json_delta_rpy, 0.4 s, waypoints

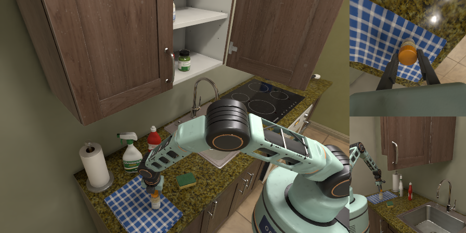R 470 -403 1016, -9 -11 -99, -77 64 0, 38. Camera 671 122 1851, -40 -70 -59, -87 49 1

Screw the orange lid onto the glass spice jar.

{"arm": {"position": {"x": -0.6, "y": 0.2, "z": -4.8}, "rotation": {"roll": 6.3, "pitch": -5.3, "yaw": -0.7}, "grip": 0.35}}
